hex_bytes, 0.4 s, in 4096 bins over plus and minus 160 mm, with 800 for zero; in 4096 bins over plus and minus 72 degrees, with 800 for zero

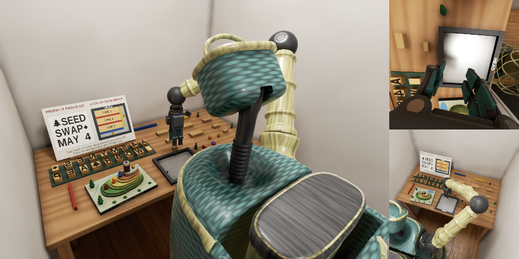R -66 601 962, -1 100 -1, 35 -1 -94, 48. Base. Camera 740, 2 49 87, 100 -5 0

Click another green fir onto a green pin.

C81592945800800800933800800800
